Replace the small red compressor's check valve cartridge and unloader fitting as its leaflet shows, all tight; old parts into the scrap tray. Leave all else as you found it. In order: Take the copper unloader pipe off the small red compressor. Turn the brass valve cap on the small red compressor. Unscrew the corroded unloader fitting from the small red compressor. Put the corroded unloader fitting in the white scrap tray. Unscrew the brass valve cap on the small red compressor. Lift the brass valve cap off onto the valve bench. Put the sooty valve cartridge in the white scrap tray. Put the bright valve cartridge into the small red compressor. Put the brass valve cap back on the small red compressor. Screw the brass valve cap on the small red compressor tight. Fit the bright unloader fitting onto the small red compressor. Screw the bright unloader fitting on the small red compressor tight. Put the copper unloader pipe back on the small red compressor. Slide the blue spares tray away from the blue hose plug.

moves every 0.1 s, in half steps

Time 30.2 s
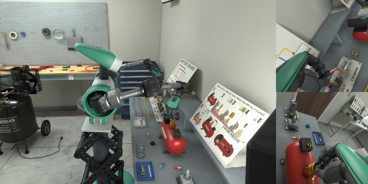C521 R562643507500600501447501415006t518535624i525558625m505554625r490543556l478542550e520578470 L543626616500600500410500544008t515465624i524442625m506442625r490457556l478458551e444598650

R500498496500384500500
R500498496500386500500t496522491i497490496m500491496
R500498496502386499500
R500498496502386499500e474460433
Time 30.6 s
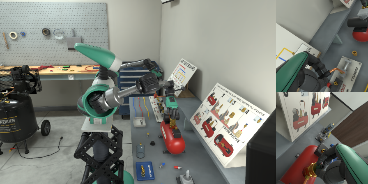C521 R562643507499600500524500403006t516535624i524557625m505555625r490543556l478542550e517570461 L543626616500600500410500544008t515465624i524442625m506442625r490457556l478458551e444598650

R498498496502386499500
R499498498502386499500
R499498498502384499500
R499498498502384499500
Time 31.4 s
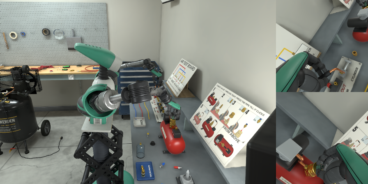C521 R562643506499600498597501526006t516536624i524558625m505556626r490543556l478542550e504570426 L543626616500600500410500544008t515465624i524442625m506442625r490457556l478458551e444598650

R500498500504404500500t496521491i497489495m501489494
R498498501504412500500
R499496503504438500500
R499496503504470500500t495520491i497488495m500490495
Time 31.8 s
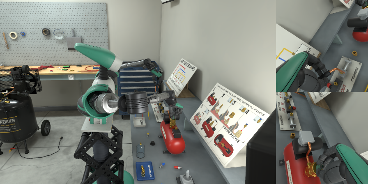C521 R563643506500600499566501575006t516536624i524558625m505556625r490543556l478542550e502578419 L543626616500600500410500544008t515465624i524442625m506442625r490457556l478458551e444598650

hold
Rt502522491i497490496m500489494
Rt503519493i497491497m500490495
Rt502513495i498494498m500493496
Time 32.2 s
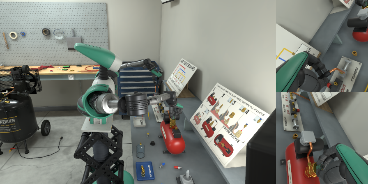C521 R562643506500600500563500577006t516536624i524558625m505556625r490543556l478542550e502578418 L543626616500600500410500544008t515465624i524442625m506442625r490457556l478458551e444598650

Rt499503499i500498499m500499499
R499496503500502500500t498499500i501500500m500501501
R499496503500504500500t498499500i500501500m500502501
Rt499499500i500502500m500503500
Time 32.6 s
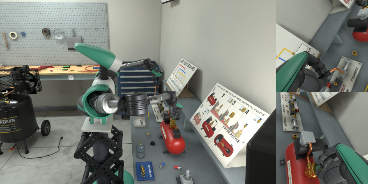C521 R562643506500600500565500576011t515533624i525559625m504558626r490543556l478542550e502578419 L543626616500600500410500544008t515465624i524442625m506442625r490457556l478458551e444598650

R498500501t499499500i500503500m500503500
R498500501500512500500t500494500i500507500m500509500r500499502l500499501
R497502499498542501500i499505500m501509499r500496504l500498505e501488506 Lt501487495i499504499
R499500498498568501500m502506499r500499505l500499504e508502507
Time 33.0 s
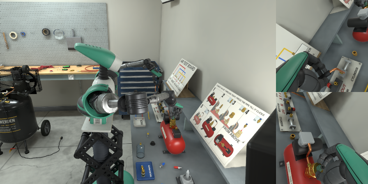C521 R562643506500600500573500568022t514528624i524565625m505565626r490542558l478541552e502577419 L543626616500600500410500544008t515465624i524442625m506442625r490457556l478458551e444598650

R500500500500586500500t500499500i499501500m502501500r500499503l501498504e522524514
R501500502500606500500r500501504l501499504
R503500501497620499500l501499504 Lt501488496i500506498
R503498501497628499500r500501503
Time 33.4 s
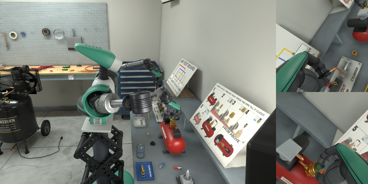C521 R562643506499600501600501495024t515527624i524566625m507566626r490541563l479539558e510577431 L543626616500600501410500544008t515465623i524441625m506442625r490457556l478458551e444598650

R501498502497628499500r500500502
R500498500497628499500l500500501e546480615
R500500500496628500500r500499501
R500498500496630500500r500499501e527488613
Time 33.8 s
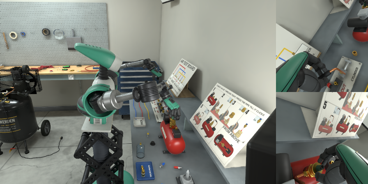C521 R563643506500600501567501426024t515527624i524566625m507566626r490541565l479539559e516575447 L543626616500600500410500544008t515465623i524442625m506442625r490457556l478458551e444598650

R497502499496630502500e517488609
R500498500498628501500
R500498500498628501500
R500500500499628503500e515540552
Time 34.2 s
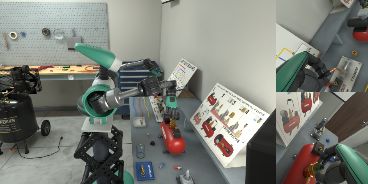C521 R562643507501600501484501401024t515527624i524566625m507566626r490540566l479539559e520576465 L543626616500600500410500544008t515465623i524442625m506442625r490457556l478458551e444598650

R499500498499628503500
R500498500500626500500
R499500498500626500500e508530494 Le498500501
R499500498500626500500
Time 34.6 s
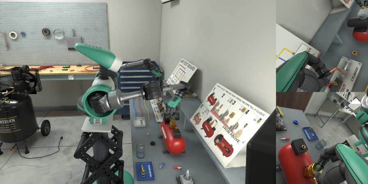C521 R562643507501600500414501450024t515527624i524566625m507566626r490540566l479539559e522583469 L543626616500600500410500544008t515465623i524442625m506442625r490457556l478458551e444598650

R501500497500628500500t500504500i500497500m500495500
R501502497500628500500t500505500i500496500m500494500
R501500497500612500500t500505500m500494500
R499498498501568502500t500505500i500496500m500494499
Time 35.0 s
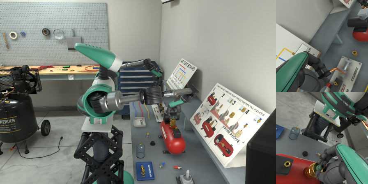C521 R563643506500600499405501532015t515532624i524562625m507561626r490540566l479539559e521585456 L543626616500600500410500544008t515465623i524442625m506442625r490457556l478458551e444598650

R498498501502526499500t500504500i500496500m500499499
R498500501502504499500t501500500i500496500
Ri500496500e499494498
Rt501508498i499498499m499496499
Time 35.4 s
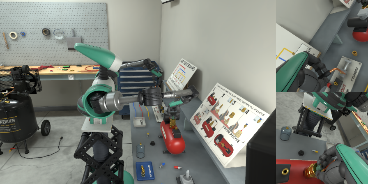C521 R562643506500600500410500543013t515532625i524559626m507560625r490540566l479539559e521584452 L543626616500600500410500544008t515465623i524442625m506442625r490457556l478458551e444598650

Rt502518494i499495497m499492497r500500497l500501498
Rt502520493i499493497m499492497l501500497
Rm500493497r500500497l501501497
R498498501500486500500t502519493i498492497m500492496r500500497l501501498
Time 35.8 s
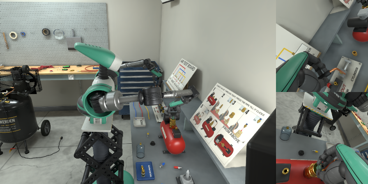C521 R563643506500600500410500543009t515535624i524559625m506558624r490540563l479539557e521584453 L543626616500600500410500544008t515465623i524442625m506442625r490457556l478458551e444597650

R498498501500440500500r500500497l500500498
R498498501502396499500t502517494i498492497m500493497r500500497l500500498
R498498501500376500500i499493498r500500497l500500498
R498498501500372500500t501516495l500501498e500488564
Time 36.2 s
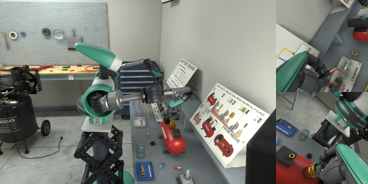C521 R563643506500600501401500486009t515534624i524559625m506558624r490540559l479540554e522585465 L543626616500600500410500544008t515465623i524442625m506442625r490457556l478458551e444597650

R497498499500370500500t501515495m500494498r500501498l500501498
R497498499500370500500l500501498
R499498498500370500500t500515495r499501498e487454495 Li498507498
R498500496500372500500i498494498l500501499
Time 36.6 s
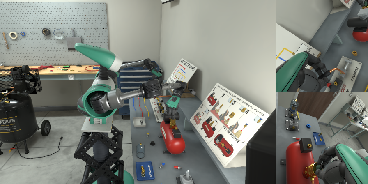C521 R562643507500600501449501414009t516534624i524559625m506558625r490541557l478541552e521579469 L543626616500600500410500544008t515465623i524442625m506442625r490457556l478458551e444598650

R500500496499372498500
R500500496500372500500t499515495i499494498m500495498r500502499
R501500497500372500500e475458430
R500500496502372499500
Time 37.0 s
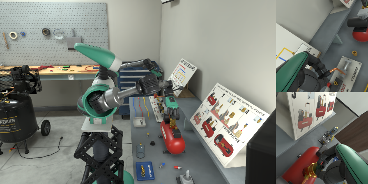C521 R562643507500600500535500406009t515534624i524559625m506557625r490543556l478542551e517570458 L543626616500600500410500544008t515465623i524442626m506442625r490457556l478458551e444598650

R500500496502372499500
R501500497501372502500
R501500497501372502500e457502390
R501500497503374501500
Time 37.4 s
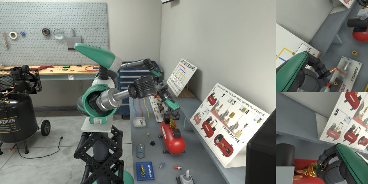C521 R562643507499600499595501469009t515534624i524559625m507558625r490543556l478542551e510568439 L543626616500600500410500544008t515465623i524442626m506442625r490457556l478458551e444598650

R501500497504378500500
R501502497504386500500
R501500497504396498500e467534438
R501500497504408498500
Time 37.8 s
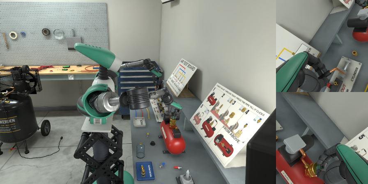C521 R563643506499600499589501546009t515534624i524559625m507558625r490543556l478542551e503574422 L543626616500600500410500544008t515465623i524442626m506442625r490457556l478458551e444598650

R502500499504418498500t499511497i499495498m499496498
R502500499503446501500t499504499i499498499m500498499
Rt500499500i500501500m500501500
Rt500499500i500501500
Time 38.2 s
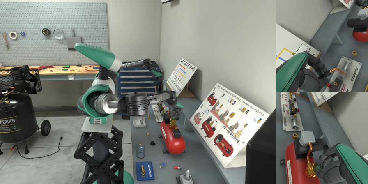C521 R563643506500600499564501577011t515533624i524560625m506558625r490543556l478542551e502579419 L543626616500600500410500544008t515465623i524442626m506442625r490457556l478458551e444598650

R502500499502506499500t500498500i500502500m500502500
R499500498500534500500t500498500i500502500m500503500e499492503
R497500499500564500500t500495500i500505500m500506500r500499501l500500501e503492507
R498500501500584500500r500498504l501498503e514498516
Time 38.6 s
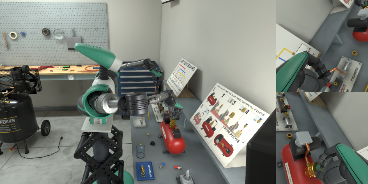C521 R563643506500600500579501562017t515530625i524563625m506562625r490543556l478542551e502578419 L543626616500600500410500544008t515465623i524442626m506442625r490457556l478458551e444598650

R501500502500598500500m500504500r500499503l501497504
R501498502498610501500t500499500r500499506l500499504
R501496502497620499500l500500503
R501498502497626499500l500500503
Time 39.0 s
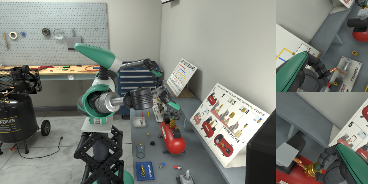C521 R563643506499600501600501493024t515527625i524566625m506566625r490541562l478540556e508575429 L543626616500600501410500544008t515465623i524442626m506442625r490457556l478458551e444598650

R501500502497628499500r500500502
R501498502496628500500r500500502l500500502e545496614
R498498501496628502500r500500502
R496500502496630502500l501500501e525500609
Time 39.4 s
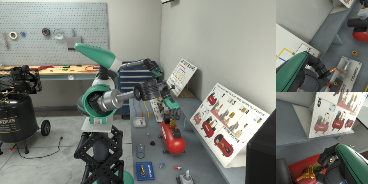C521 R563643506500600501557501418024t515527625i524566625m506566625r490541565l478540559e517574450 L543626616500600501410500544008t515465623i524442626m506442625r490457556l478458551e444598650

R496502502498630501500r500499501e518502602
R499498503498628501500
R498498501498628501500
R498498501499628503500e514540544
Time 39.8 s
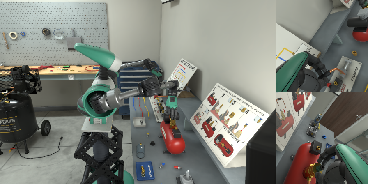C521 R562643506501600500472501404024t515527625i524566625m506566625r490540566l479540559e520578466 L543626616500600500410500544008t515465623i524442626m506442625r490457556l478458551e444598650

R500500500500628500500
R500500500500626500500e509528505
R499500498500626500500
R499498498500626500500t500502500i500499501m500499501
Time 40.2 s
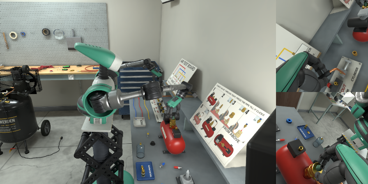C521 R563643507501600500408501461024t515527625i524566625m506566625r490540566l479540559e522584468 L543625616500600500410500544008t515465623i524442626m506442625r490457556l478458551e444597650

R499502498500628500500t500506500i500496501m500496501
R501500497500626500500i500495500m500495500e490492410 Lt501489496e500502500
R499498498503588501500t500505500i500493500m500494500
R499498498503540501500t500505500i500493500m500494500
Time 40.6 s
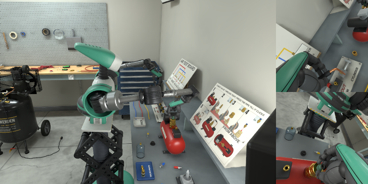C521 R563643506500600499408500539014t515532625i524561626m506561626r490540566l479540559e521584454 L543626616500600500410500544008t515465623i524442625m506442625r490457556l478458551e444598650

Rt500503500i499494500m500499500
R499500503t500501499i499494499
Rt501507498i499496498m500496498
R500500500502482499500t501513496i499494497m500493497r500500497l500500498
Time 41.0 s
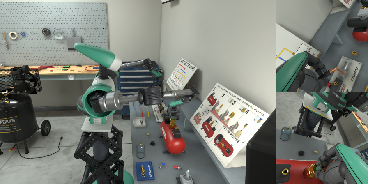C521 R562643506500600500410500543012t515532625i524557626m506560625r490540566l479540559e521584453 L543626616500600500410500544008t515465623i524442625m506442625r490457556l478458551e444598650

R500500500502436499500t501516495m499493497
R501500502502394499500t501513496m499495498r500500497l501500497
R499498503500374500500m500494498r500500497
R499498503500372500500t501514496i498493498r500500497l501500498e498486563
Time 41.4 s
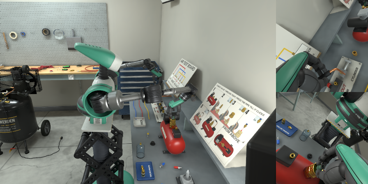C521 R563643506500600501401500484010t516534625i525557626m506559625r490540562l479540556e522585465 L543626616500600500410500544008t515465623i524442625m506442625r490457556l478458551e444598650

R498498501499370498500t500515495i498492497m500493497r500500497l500500498
R497498499499370498500t500516495i498491497r500500497l500500498
R497498499498370501500l500500498
R499498498498372501500t499516495r500501498l500501498e484450479
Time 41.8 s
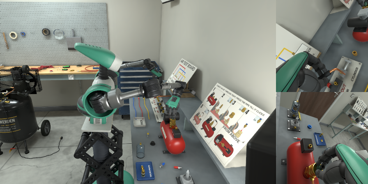C521 R563643507500600501451501413009t516533625i525557626m506558625r490540559l479540554e521579468 L543626616500600500410500544008t515465623i524442625m506442625r490457556l478458551e444598650

R499498498500372500500l500501498
R498500496500370500500
R498500496500370500500i498493498r499501499l500501499
R498500496502372499500
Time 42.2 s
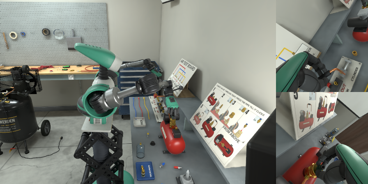C521 R563643507500600500538500407009t515533625i525556626m506558625r490541557l479541552e517570458 L543626616500600500410500544008t515465623i524442625m506442625r490457556l478458551e444598650

R498500496503372501500e465476404
R498500496501372502500r500501499
R498500496500372500500
R498500496502374499500
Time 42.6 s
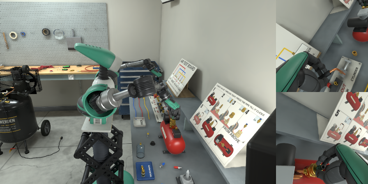C521 R563643507499600499596501471009t515533625i524557626m506558625r490542557l478541551e510568438 L543626616500600500410500544008t515465623i524442625m506442625r490457556l478458551e444598650

R499500494504380500500e454532398
R500500496504386500500
R500500496502398499500
R500500496502408499500
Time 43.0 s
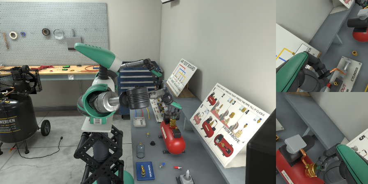C521 R562643507500600499588501548009t516534625i525557626m506558625r490542556l478541551e503574422 L543626616500600500410500544008t515465623i524442625m506442625r490457556l478458551e444598650

R503500497504420500500t499512496i498494498m500495498r500501499
R503500497504448500500t500504499i499498499m500498499r500501500
Rt500499500i500501500m500501500r500499500
R503500497500498500500t500499500i500501500r500499500
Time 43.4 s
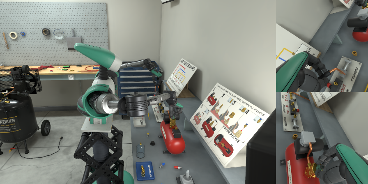C521 R562643506500600500563500577011t516533625i525559626m506559625r490542556l478541551e502579418 L543626616500600500410500544008t515465623i524442625m506442625r490457556l478458551e444598650

R502500499501510502500t499498500i500501500m500502500
R500500500501538502500t499498500i500502500m500502500
R497500499500566500500t500495500i500506499m500506500r500500502l500499501e504492509
R498500501499586498500t500495500i499508499r500499504l500499504e517502519
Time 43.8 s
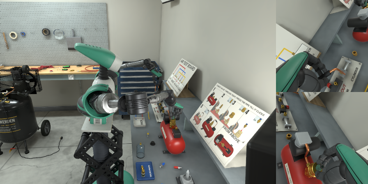C521 R563643506499600500580501560017t515530625i525562626m506562625r490541557l478541552e502578419 L543626616500600500410500544008t515465623i524442625m506442625r490457556l478458551e444598650

R500500500499600498500t500497499i499505499l500499503
R501498502497612499500r500499506l501499506
R501500502498620501500
R501500502498626501500t500501500i500499500r500500504e550472605
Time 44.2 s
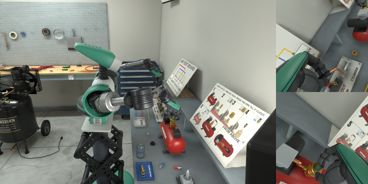C521 R563643506499600501600501490024t515527624i524567625m506566625r490540563l479539558e509575430 L543626616500600501410500544008t515465623i524442625m506442625r490457556l478458551e444598650

R501498502497628499500r500500502
R500498500496628500500r500500502l500500501
R498498501496628502500
R496500500496628502500e524500606
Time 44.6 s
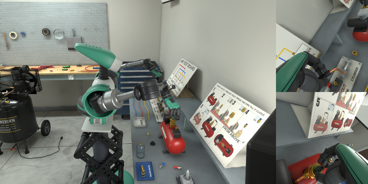C521 R563643506500600501555501417023t516528624i524566625m506566625r490540566l479539559e517574451 L543626616500600501410500544008t515465623i524442625m506442625r490457556l478458551e444598650

R496500502498628501500e513496597
R499498503498628501500 Lt500489497i499507497m500506497
R499500503499628503500
R498500501499628503500
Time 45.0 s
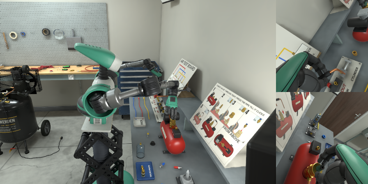C521 R562643506500600500470500405023t516528624i524566625m506566625r490540566l479539559e520577467 L543626616500600500410500544008t514466624i524443625m506442625r490457556l478458551e444598650

R499500498500628500500e511534524
R499500498500628500500
R500500500500628500500
R497502499500628500500t499502500i500498500m500498500 Lt502487496m500505498
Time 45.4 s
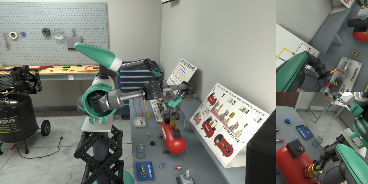C521 R562643507500600499403500474023t516528624i524566625m506566625r490540566l479539559e522585465 L543626616500600500410500544008t514466624i524444625m506443625r490457556l478458551e444597650

R499500498500626500500t499504500i500496500m500495500e497500427
R501500497502622499500t500504500i500496500
R501498497502584499500t500504500i500495500m500495500
R500496500503538501500t500504500i500495500m500495500
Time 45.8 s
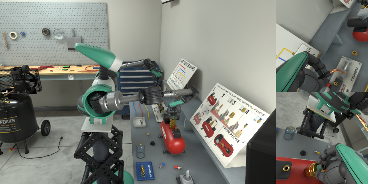C521 R563643506500600499408501540014t515532624i524561625m506561626r490540566l479539559e521583454 L543626616500600500410500544008t515466624i524443625m506442625r490457556l478458551e444598650

Rt500504500i500495500m500499500
R499500503t500499500i500495500m500500499
Rt500502499i500499500m500497499
R500500500502476499500t500508498i499498499m500495499r500500499l500500499
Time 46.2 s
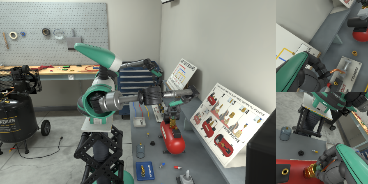C521 R562643506500600500410500543012t515532625i524557626m506560625r490540566l479539559e521583453 L543626616500600500410500544008t515466624i524443625m506442625r490457556l478458551e444598650

R499500498502430499500t500510497i499497498m500494498r500500497l500500497
R500500500500390500500t500511497i499496498l501500497
R499500503499374498500t501511496i499496498m499494497r500500497
R499498503500372500500t501513496i499495498m499494497r500500497l501501498e497484561
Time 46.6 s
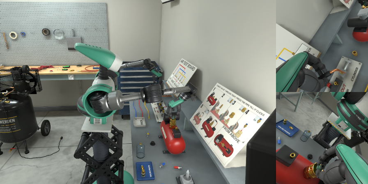C521 R563643506500600501402500481010t516534624i524558625m506559625r490540563l479540557e522585465 L543626616500600500410500544008t515466624i524443625m506442625r490457556l478458551e444598650

R498498501500372500500t500514496i499494498m499493497l500500498
R497498499500370500500r500500497l500500498
R497498499499370498500r500500497l500500498 Lt503487496
R497498499499370498500t499514495l500501498e484448474
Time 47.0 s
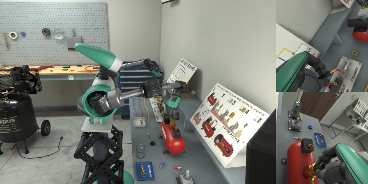C521 R563643507500600501453501412009t516534624i524557625m506558625r490540560l479540554e521579468 L543626616500600500410500544008t515466624i524443625m506442625r490457556l478458551e444598650

R499500498500372500500r500501498l500501498
R498500496500372500500
R498500496500372500500
R498500496500370500500r499501499l500501499e469466413
